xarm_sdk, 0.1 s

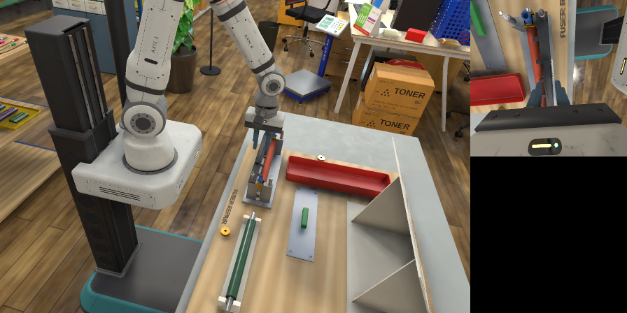R 381 112 134, 1 0 -100, -100 2 -1, 25. Base. Camera 439 -695 733, -13 77 -63, 97 23 7
arm.set_servo_cartesian([381.4, 112.2, 134.5, -179.5, 0.2, -91.1])
arm.set_gripper_position(190)
base.move(0.0, 0.0, 0.0)

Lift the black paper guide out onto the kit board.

arm.set_servo_cartesian([381.9, 112.6, 116.3, -179.5, 0.2, -91.0])
base.move(0.1, 0.0, 0.0)
